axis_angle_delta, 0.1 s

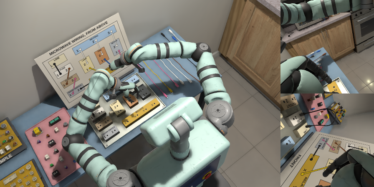R 587 -51 213, 52 -16 -84, 24 97 -4, 12, tips 13 22 104, 13 56 105, 6 37 62. L 388 -23 207, -42 -1 -91, -1 100 0, 11, tips 12 -23 105, 12 -56 106, 6 -36 62. Base. Camera -122 220 1289, 42 -23 -88, -57 -82 -6

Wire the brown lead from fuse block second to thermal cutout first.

right position: 0.0 -0.2 0.0; gripper: 1.2; thumb: 0.0 -0.1 0.0; index: 0.0 0.0 0.0; middle: 0.0 0.0 0.0
left position: -0.1 -0.2 0.1; rotation: 0.99 0.04 -0.10 0.1; gripper: 1.1; thumb: 0.0 0.0 0.0; index: 0.0 -0.1 0.0; middle: -0.1 0.0 0.0
base: 0.0 -5.9 -0.1
